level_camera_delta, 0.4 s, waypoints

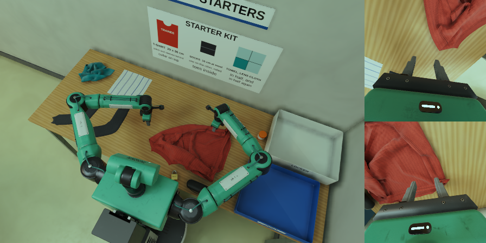R 257 1342 699, -1 100 1, 53 -1 85, 49. L -182 1328 734, 0 100 0, -6 0 -100, 49. Base. Camera 2303, 2 88 48, 100 -3 0

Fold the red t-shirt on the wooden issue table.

R564505500500488500500 L499502457500552500500 B500500500
